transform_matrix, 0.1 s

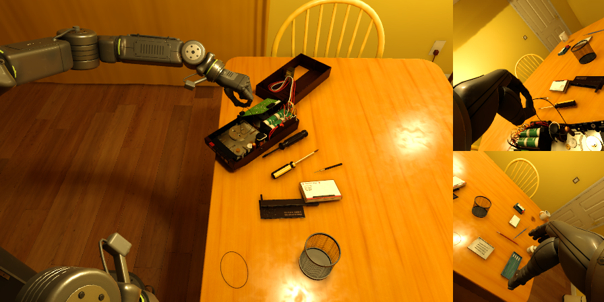R 540 -134 341, 0 0 -100, 100 0 0, 81, tips 13 -10 103, 18 89 104, 3 90 105, -11 90 102, -24 88 86. L 592 460 205, 40 -16 -90, -84 34 -43, 0, tips 14 -34 91, 16 -43 92, 5 -37 54, -8 -35 48, -18 -34 44. Camera 592 -207 808, -6 64 -77, 100 6 -2
right matrix: 0.001 1.000 -0.002 0.540 1.000 -0.001 -0.002 -0.134 -0.002 -0.002 -1.000 0.341; gripper: 0.081; thumb: 0.013 -0.010 0.103; index: 0.018 0.089 0.104; middle: 0.003 0.090 0.105; ring: -0.011 0.090 0.102; little: -0.024 0.088 0.086
left matrix: -0.379 -0.835 0.398 0.592 -0.925 0.344 -0.160 0.460 -0.003 -0.429 -0.903 0.205; gripper: 0.000; thumb: 0.014 -0.034 0.091; index: 0.016 -0.043 0.092; middle: 0.005 -0.037 0.054; ring: -0.008 -0.035 0.048; little: -0.018 -0.034 0.044

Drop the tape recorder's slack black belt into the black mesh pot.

right matrix: 0.001 1.000 -0.001 0.540 1.000 -0.001 -0.002 -0.134 -0.002 -0.001 -1.000 0.341
left matrix: -0.371 -0.826 0.424 0.623 -0.929 0.331 -0.168 0.397 -0.002 -0.456 -0.890 0.213; thumb: 0.015 -0.040 0.088; index: 0.017 -0.037 0.088; ring: -0.008 -0.035 0.049
